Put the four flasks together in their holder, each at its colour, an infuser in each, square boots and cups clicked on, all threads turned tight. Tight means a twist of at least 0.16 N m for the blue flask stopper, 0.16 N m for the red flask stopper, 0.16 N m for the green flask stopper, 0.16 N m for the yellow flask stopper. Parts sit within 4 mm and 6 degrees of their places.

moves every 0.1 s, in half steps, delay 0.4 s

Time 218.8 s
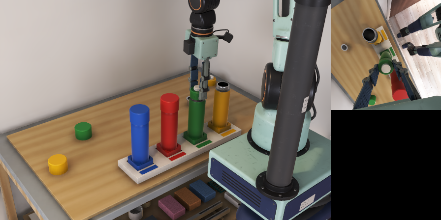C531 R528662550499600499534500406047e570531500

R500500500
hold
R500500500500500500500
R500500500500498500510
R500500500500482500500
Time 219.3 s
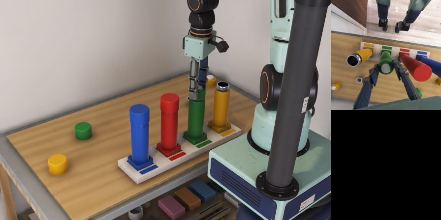C531 R528662550500600500450500414047e567531498

R500500500500462500500
R500500500500432500500
R500500500500406500500
R500500500500392500500
R500500500500392500500e519504511
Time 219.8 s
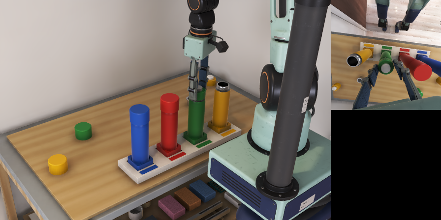C531 R528662550500600499453500411058e567531499

R500500500500392500500
R502500501500390500500
R500502500500392500500e521504515
R500502500498390499500
R500500500498392499500
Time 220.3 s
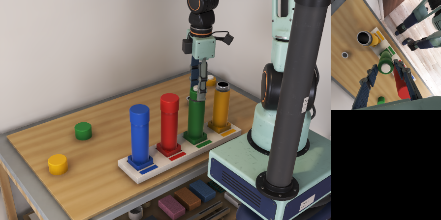C531 R528662550500600500536500407057e570531500

R500500500500392500500e529508517
R500500500500392500500
R500500500499392502500
R498500499499392502500e537516524
R501500498500392500500
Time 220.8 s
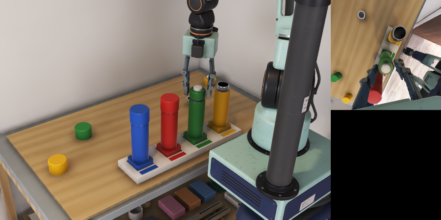C531 R528662550500600499599500484057e575533504

R502500501500394500500e541524532
R500500500498392499500
R500500500500390500500
R500502500500392500500e546536537
R500502500500394500500
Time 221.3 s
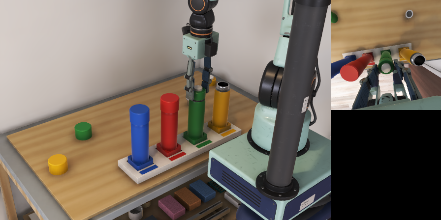C531 R528662550499600500564501577057e585536510

R499500502500392500500
R500500500500392500500e542546539
R498500499500390500500
R500500500500392500500
R500500500500402500500
